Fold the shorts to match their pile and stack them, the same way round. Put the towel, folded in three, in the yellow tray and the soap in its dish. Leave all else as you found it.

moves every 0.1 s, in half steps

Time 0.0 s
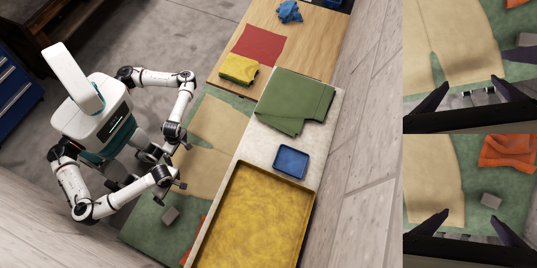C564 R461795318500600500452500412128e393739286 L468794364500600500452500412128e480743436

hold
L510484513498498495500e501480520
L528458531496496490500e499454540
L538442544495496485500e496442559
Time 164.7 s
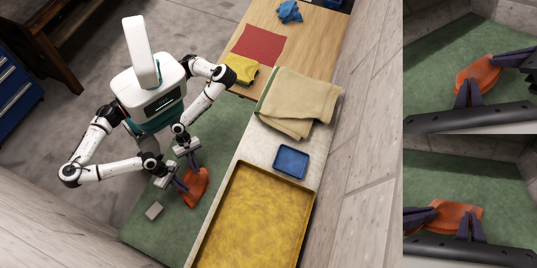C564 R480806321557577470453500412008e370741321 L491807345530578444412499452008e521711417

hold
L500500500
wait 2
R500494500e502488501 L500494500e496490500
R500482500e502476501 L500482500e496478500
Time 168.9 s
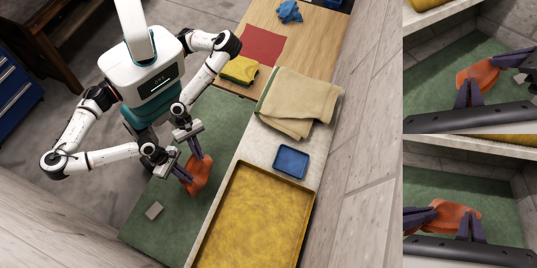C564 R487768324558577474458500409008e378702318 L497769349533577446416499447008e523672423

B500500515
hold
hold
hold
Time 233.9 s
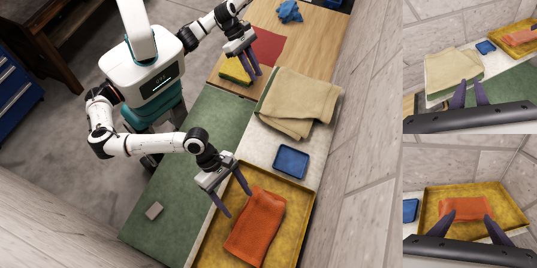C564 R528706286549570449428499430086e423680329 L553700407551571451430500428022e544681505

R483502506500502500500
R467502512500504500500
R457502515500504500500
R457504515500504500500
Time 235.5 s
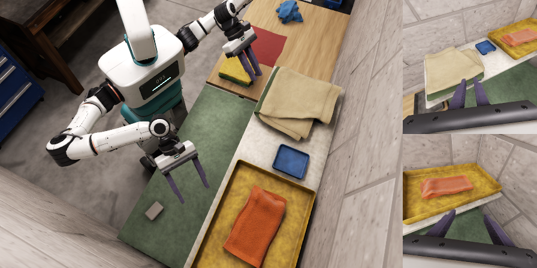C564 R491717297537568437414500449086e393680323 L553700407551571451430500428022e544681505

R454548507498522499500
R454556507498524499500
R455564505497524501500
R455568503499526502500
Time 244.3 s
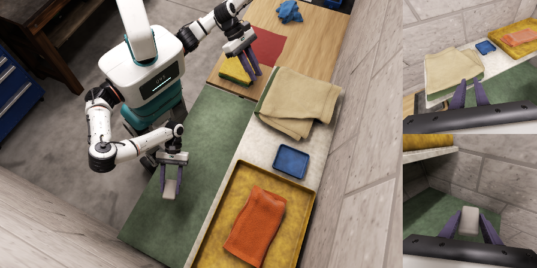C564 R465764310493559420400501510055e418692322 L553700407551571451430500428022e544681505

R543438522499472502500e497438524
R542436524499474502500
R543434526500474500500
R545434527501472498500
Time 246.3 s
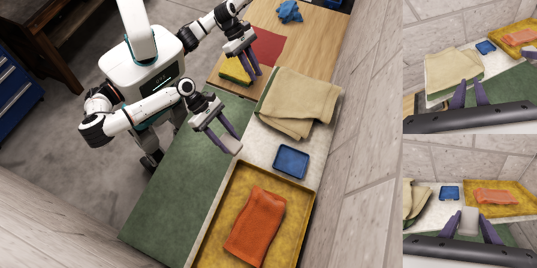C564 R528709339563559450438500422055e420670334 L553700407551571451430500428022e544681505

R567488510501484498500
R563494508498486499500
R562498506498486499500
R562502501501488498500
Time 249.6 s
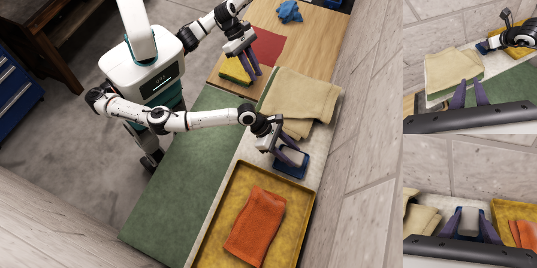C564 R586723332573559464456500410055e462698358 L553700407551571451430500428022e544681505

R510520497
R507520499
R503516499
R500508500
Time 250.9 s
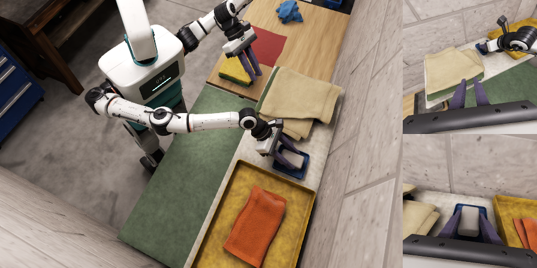C564 R587729331573559465456500410055e463701359 L553700407551571451430500428022e544681505

R500504500
R500504500
R500506500
R500508500
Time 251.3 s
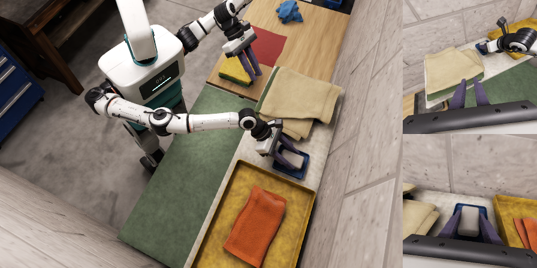C564 R587730331573558464456500410055e463701359 L553700407551571451430500428022e544681505

R500500500500500500500
hold
hold
hold
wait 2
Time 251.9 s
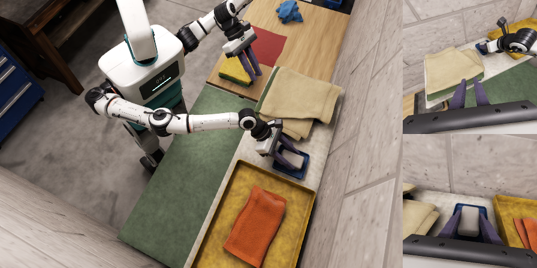C564 R587730331573558464456500410055e463701358 L553700407551571451430500428022e544681505

R500502500501500503512
hold
R499502502
hold
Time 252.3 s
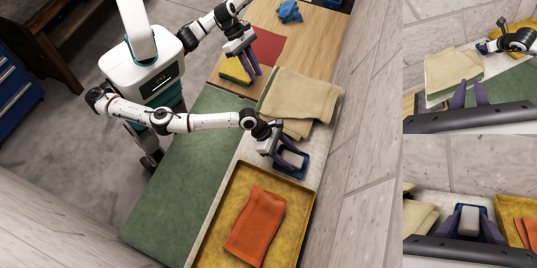C564 R587730331572559465456500410067e464701359 L553700407551571451430500428022e544681505

hold
hold
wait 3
R497494501
R493484501
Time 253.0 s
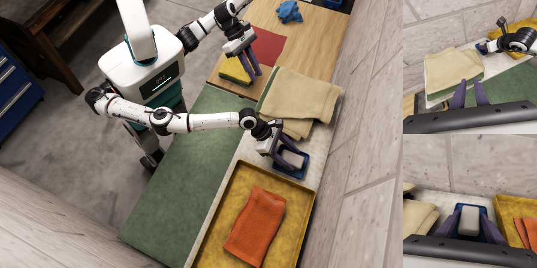C564 R587729331572559465456500410067e463701359 L553700407551571451430500428022e544681505

R488474504502502501500
R483466510
R476458512501500503500
R467452512500500504508 L500500500500500500523
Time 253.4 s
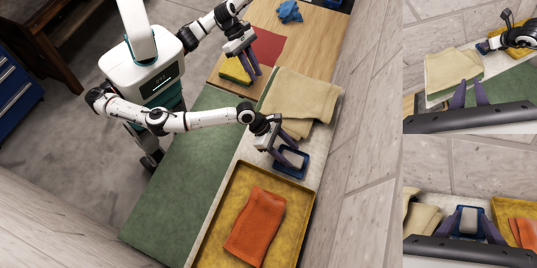C564 R583722333572560465456500410067e461696356 L553700407551571451430500428022e544681505

R455452514502500505500
R446456517504502506518 L500500500500500500540
R441458517504504506500 L500500500500500500528
R440458519504504506505 L500500500500500500532
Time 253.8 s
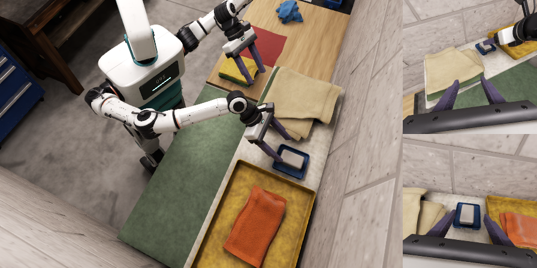C564 R572712336569563465454500411085e453688349 L553700407551571451430500428065e544681505

R439464516503504508500
R439474512503506508500
R438482509504506506500
R438484509504504506500
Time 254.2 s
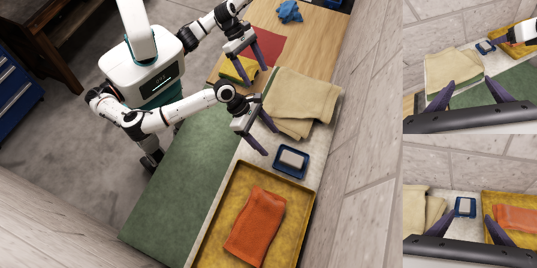C564 R558705340565567464451500413090e445681344 L553700407551571451430500428091e544681505

R438482509504504506500
R438482509504504506500
R434486508502504505500
R429492506502506505500
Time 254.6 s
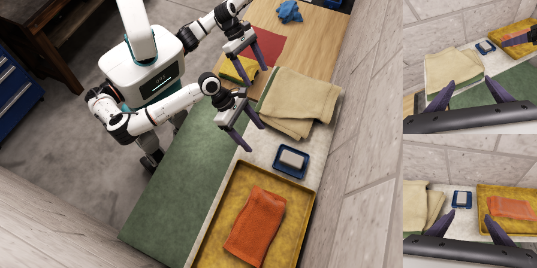C564 R544702342561570463448500414090e436677339 L553700407551571451430500428091e544681505

R426496502502506505500
R426498502504504506500
R426498502504504506500
R428496503502504505500
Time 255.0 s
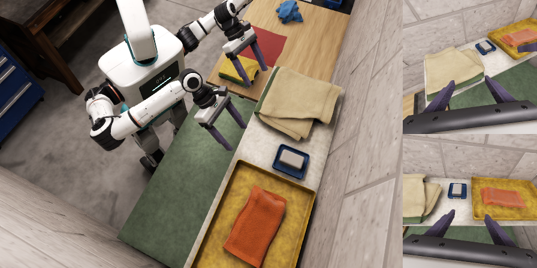C564 R527701342558573462445500416090e425675334 L553700407551571451430500429091e544681505

R438498503502504505500
R452498500502504505500
R461500499
R463500500501502503500
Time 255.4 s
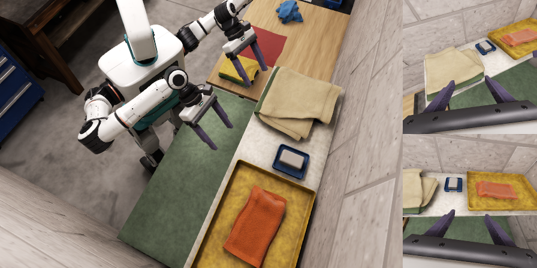C564 R516700342555574462443500418090e418674331 L553700407551571451430500428091e544681505

R474500500
hold
R500502500
hold
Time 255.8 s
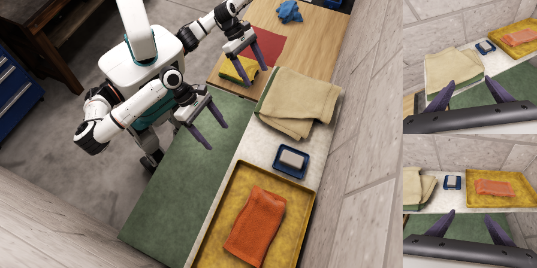C564 R512700342554575462443500418090e416674330 L553700407551571451430500428091e544681505

hold
hold
hold
hold
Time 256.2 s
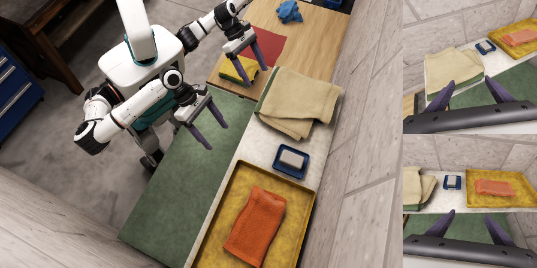C564 R512701342554575462443500418090e416674330 L553700407551571451430500428091e544681505

hold
hold
hold
hold
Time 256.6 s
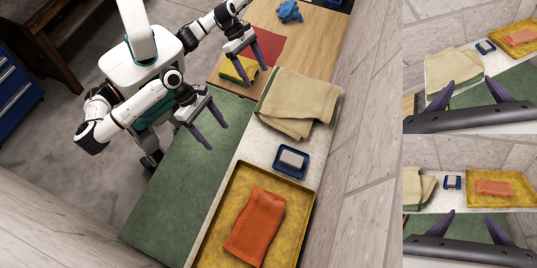C564 R512701342554575462443500418090e416674330 L553700407551571451430500428091e544681505

done
